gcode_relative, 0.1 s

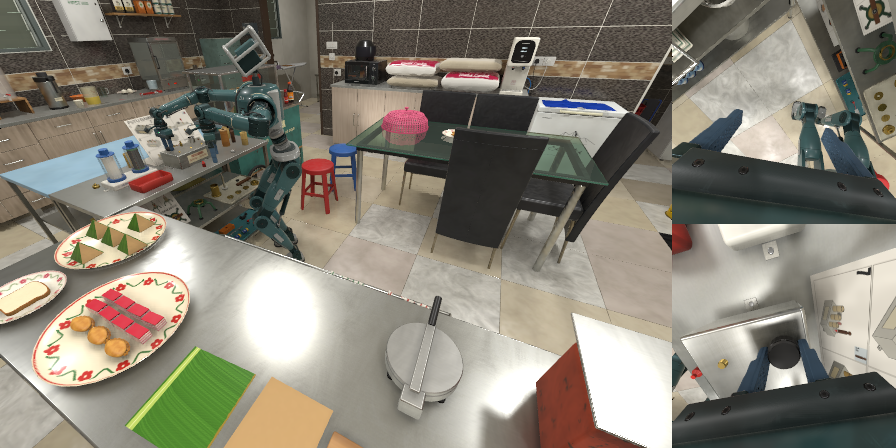R 609 -189 104, 0 -1 -100, 69 -72 1, 40. L 303 331 199, 0 0 -100, -2 -100 0, 110. Base. Camera 158 1777 700, -26 -78 -57, -95 32 -1

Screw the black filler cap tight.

T1 G91 G1 X0.2 Y-1.0 Z-0.3 A0.3 B-0.1 C-13.2 S30.4
